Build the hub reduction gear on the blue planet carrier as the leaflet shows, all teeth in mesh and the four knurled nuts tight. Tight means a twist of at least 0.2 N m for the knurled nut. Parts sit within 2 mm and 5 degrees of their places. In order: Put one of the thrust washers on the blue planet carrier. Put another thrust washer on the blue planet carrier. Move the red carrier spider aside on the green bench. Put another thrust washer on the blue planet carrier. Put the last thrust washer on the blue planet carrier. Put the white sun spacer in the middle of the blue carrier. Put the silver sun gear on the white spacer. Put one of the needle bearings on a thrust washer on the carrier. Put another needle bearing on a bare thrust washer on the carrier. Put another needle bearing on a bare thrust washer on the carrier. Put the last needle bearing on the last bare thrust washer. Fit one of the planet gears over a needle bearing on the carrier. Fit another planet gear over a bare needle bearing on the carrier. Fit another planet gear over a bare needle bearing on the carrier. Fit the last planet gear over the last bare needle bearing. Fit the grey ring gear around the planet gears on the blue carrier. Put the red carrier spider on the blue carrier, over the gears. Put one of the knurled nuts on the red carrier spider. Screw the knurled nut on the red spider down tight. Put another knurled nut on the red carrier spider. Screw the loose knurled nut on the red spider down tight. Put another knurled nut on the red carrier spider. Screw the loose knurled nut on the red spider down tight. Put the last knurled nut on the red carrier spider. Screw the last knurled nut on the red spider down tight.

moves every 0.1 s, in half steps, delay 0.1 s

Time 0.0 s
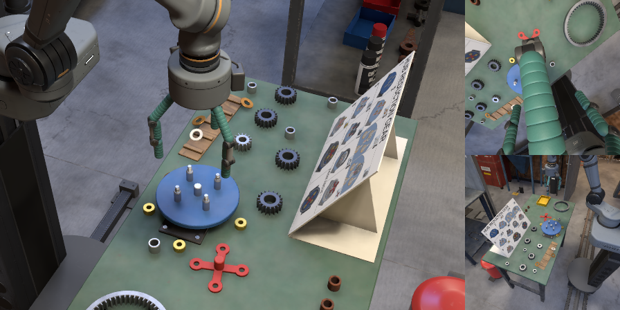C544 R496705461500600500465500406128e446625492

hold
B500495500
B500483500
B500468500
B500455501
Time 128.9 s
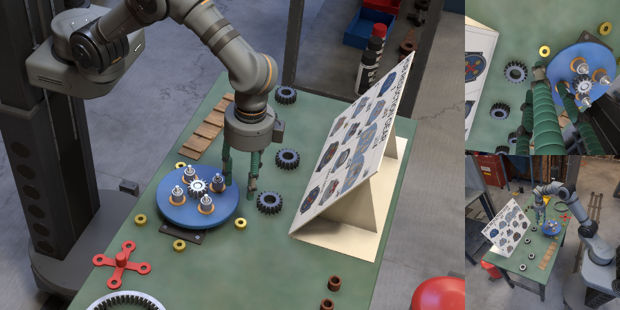C544 R521763498499600500433500426059e477667530

R562530519500526498500
R542518511498516498500
R518506504498508498500
hold
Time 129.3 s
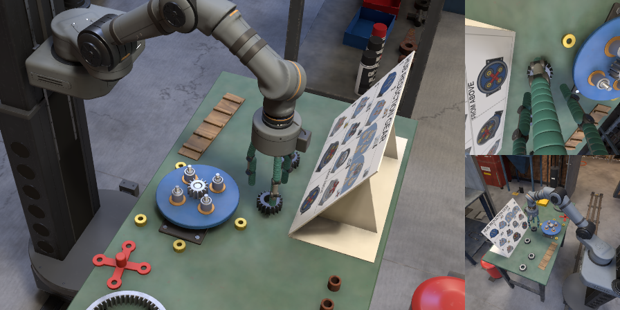C544 R534769502499600500419500441070e488674532

hold
hold
R500512500500496500500
R498526500500492500500
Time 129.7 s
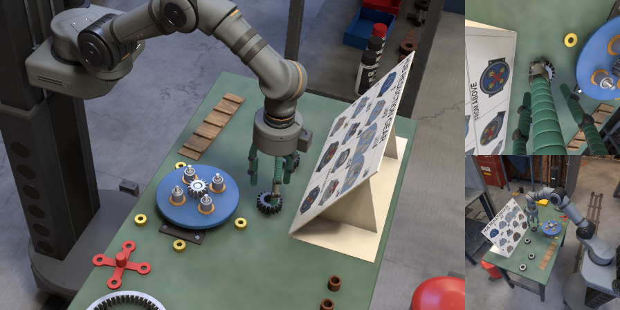C544 R534770502500600500419500442070e488674532

R498538498500490500500
R498540498500492500500
R500534500
R500524500500498498500
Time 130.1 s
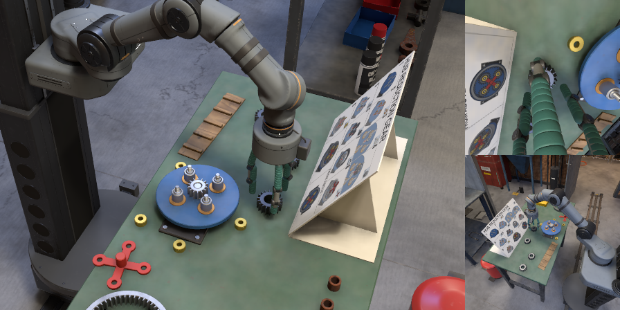C544 R534778502500600500423500437070e490677530

R500512500
R500504500500500500500
hold
hold
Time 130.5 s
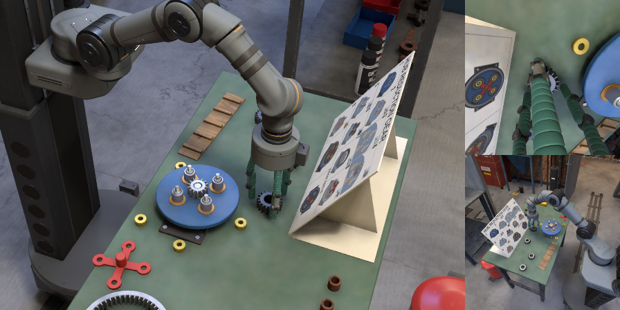C544 R534780502500600500423500436070e490678530

hold
R498500498500500500476
hold
R500500500
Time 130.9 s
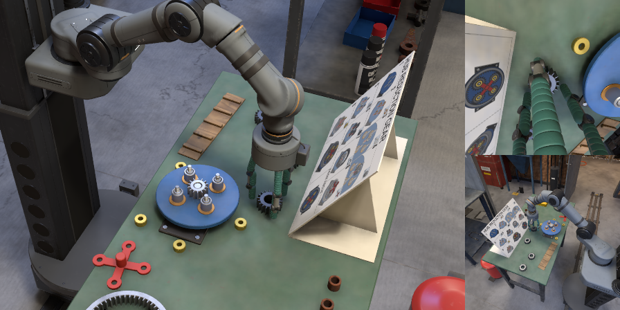C544 R534780502500600500423500436067e490678530

hold
hold
hold
hold
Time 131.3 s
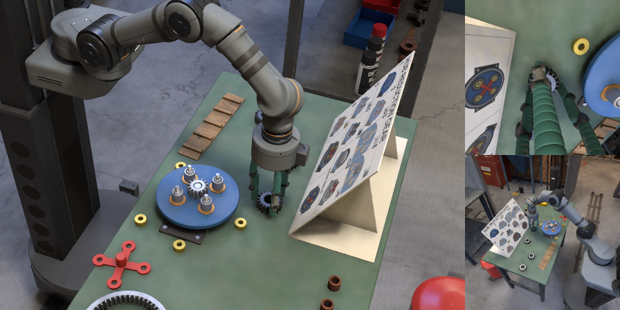C544 R534780502500600500423500436055e490678530

hold
R500486500
R498462500
R488434500500502500500
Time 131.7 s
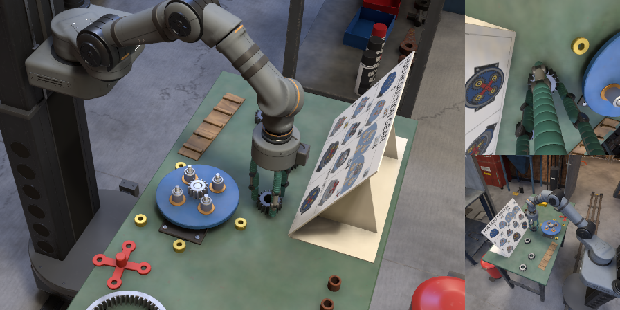C544 R534779502500600500423500436055e490677530

R468412503500504500500
R444414507500508500500
R424432511500510500500
R410454512502510502500
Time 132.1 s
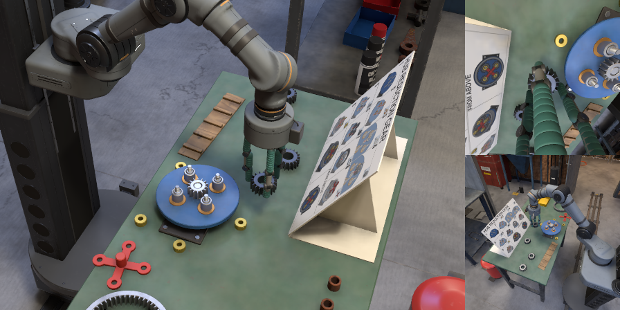C544 R528763503501600499421500439054e481667533

R400472516502510502500
R412498514502510502500
R440526511502508502500
R470532505
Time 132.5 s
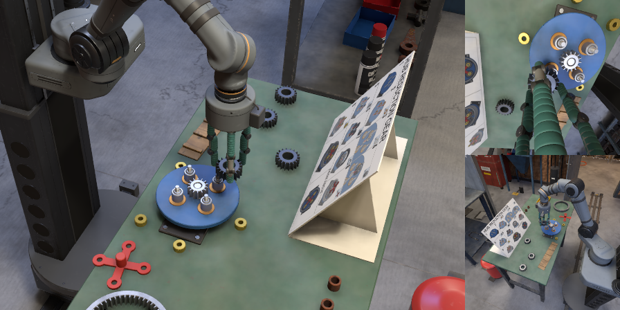C544 R508757505502600499417501445054e465656537

R490518502
hold
hold
hold
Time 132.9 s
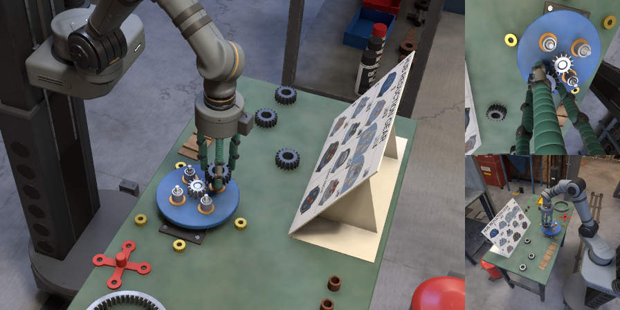C544 R504762506500600500416500446054e464656536

R500508500
R500518502500502500500
R500524502
R502524500
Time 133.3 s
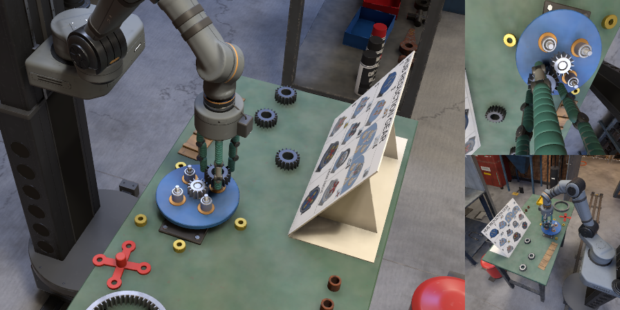C544 R504764506500600500415500447054e465657536

R500520500e504510488
R500516500
R500508500
hold
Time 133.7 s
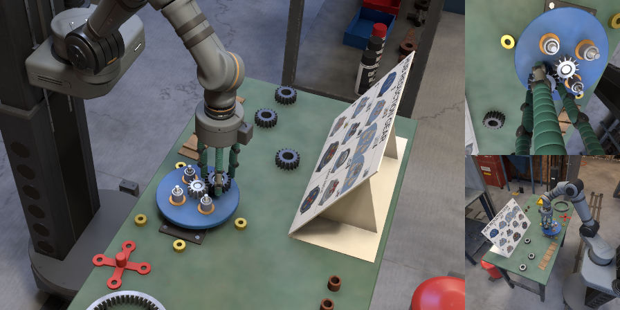C544 R504769506500600500415500447054e466659534

hold
hold
R500498500500500500514
R500500500500500500506
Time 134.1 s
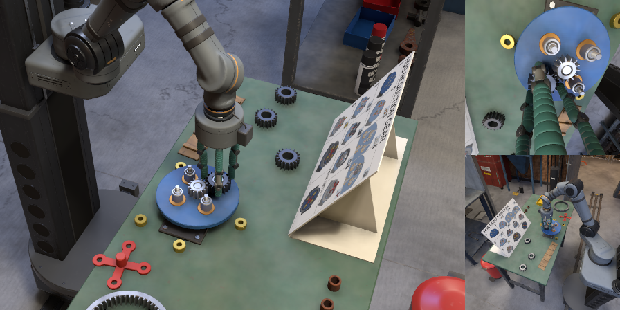C544 R504769506500600500415500447054e467659534

hold
hold
R498486502
R498464502
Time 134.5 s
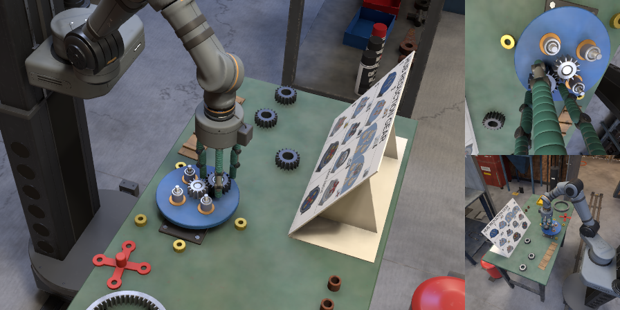C544 R504768506500600500415500447060e466658534

R502438504500496500500
R510418506500488500500
R530436521500478502509
R557486543500468502500
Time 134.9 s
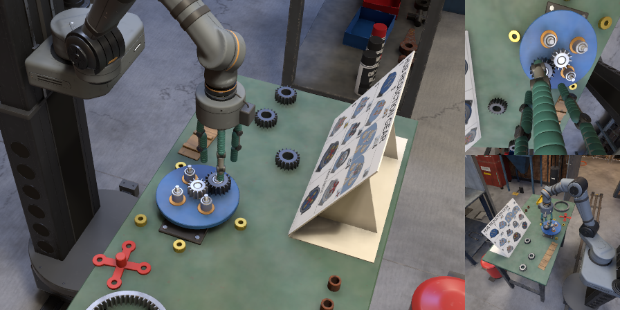C544 R506755507501600500418501442061e462655538

R579526558500464502500
R587536562500464500500
R585536560500464500500
R581536560500464500500
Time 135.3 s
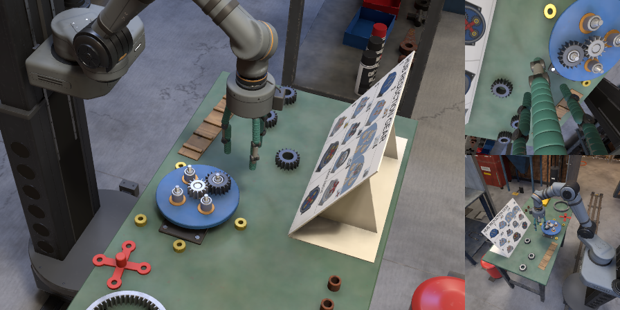C544 R524760521499600500439500421069e477659543

R581536560500464498500
R581534560500464498500
R573530553500468498500
R557526545500474498500
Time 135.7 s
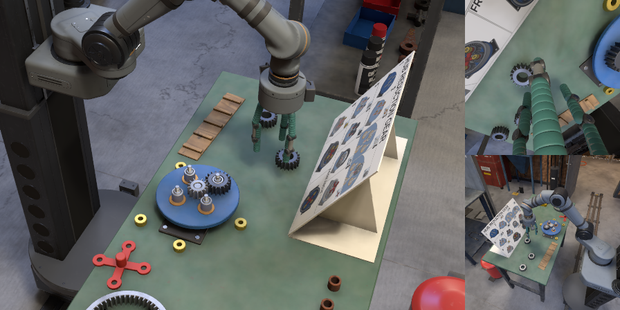C544 R541767534499600500462499408069e491667549

R535516529500482498500
R516506512
hold
hold
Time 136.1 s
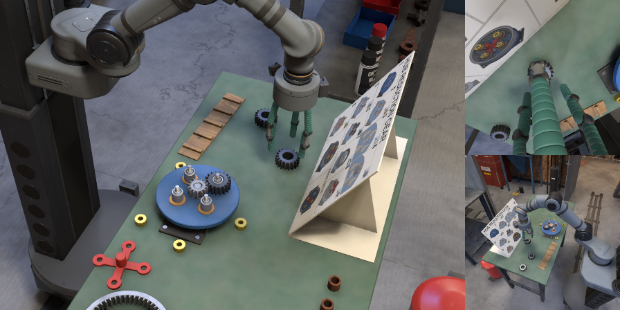C544 R546770538500600500469499405069e495669552

R502510500500508498500
R504524502500516500500
R504536500502518500500
R504540500502516498500
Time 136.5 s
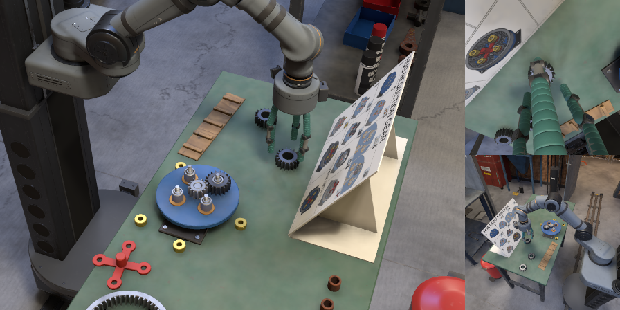C544 R546773538500600500462500407069e496670551

R500534500500512498500
R500522500
R500512500
R502504500
